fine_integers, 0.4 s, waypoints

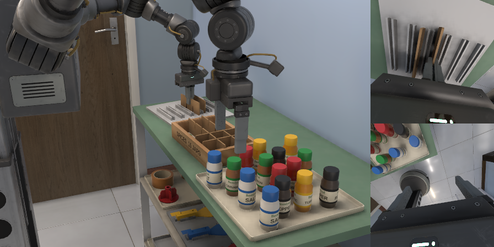R 419 -427 1052, 0 0 -100, 0 -100 0, 110. L 550 449 831, 0 0 -100, -96 -28 0, 2. Base. Camera 167 -1150 1375, 21 91 -36, 97 -23 -2
41948,-42673,105167,-31415,-1,3,11000,55004,44870,83081,-25154,18771,-45,228,0,0,0

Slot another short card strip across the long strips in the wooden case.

41947,-42684,105164,-31415,-1,0,11000,54974,44329,86852,-25451,18480,16,28,0,0,1
